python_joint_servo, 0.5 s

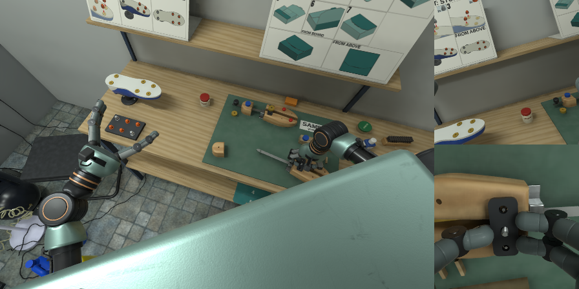R joints -25 44 101 42 -72 -37, 300 -439 60, 1 1 -100, 71 70 2, 18, tips 0 -20 129, 12 15 131, -12 15 131. L joints -20 9 124 92 -40 -5, 467 98 386, 71 -70 10, -65 -70 -31, 126, tips 0 75 145, 12 -74 147, -12 -74 147. Torso joints 879. Base. Camera 112 -22 822, 44 -15 -88, -33 -95 0
right.servo_j([-0.430, 0.774, 1.756, 0.738, -1.265, -0.645])
right.gripper.move(0.018)
right.move_thumb(0.000, -0.020, 0.129)
right.move_index(0.012, 0.015, 0.131)
right.move_middle(-0.012, 0.015, 0.131)
left.servo_j([-0.358, 0.149, 2.158, 1.610, -0.695, -0.090])
left.gripper.move(0.126)
left.move_thumb(0.000, 0.075, 0.145)
left.move_index(0.012, -0.074, 0.147)
left.move_middle(-0.012, -0.074, 0.147)
torso.move(0.879)
base.move(0.000, 0.000, 0.000)

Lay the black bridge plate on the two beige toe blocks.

right.servo_j([-0.422, 0.754, 1.735, 0.724, -1.258, -0.662])
right.gripper.move(0.003)
right.move_thumb(0.000, -0.016, 0.128)
right.move_index(0.012, 0.013, 0.130)
right.move_middle(-0.012, 0.013, 0.129)
